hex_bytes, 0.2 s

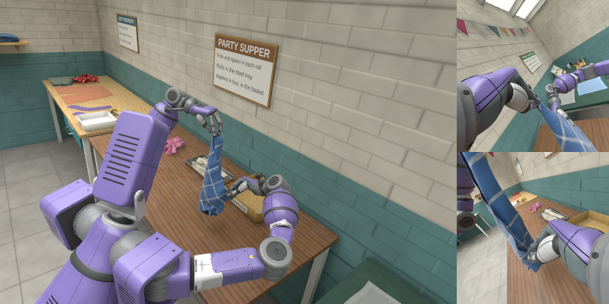R 50 674 925, -81 59 -8, -7 4 100, 0, tips 14 42 125, 20 50 126, 5 50 125, -12 47 122. L -18 441 990, 50 82 -27, -72 57 39, 0, tips 12 -43 123, 22 -45 124, 3 -51 127, -13 -47 122. Base. Camera 937, 3 46 89, 100 -7 0

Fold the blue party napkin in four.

8387AD71575C7427FFFFF8008008008008008008008008008008008007EC81E7FE7E873D70EFFF800800800800800800800800800800800800800800800
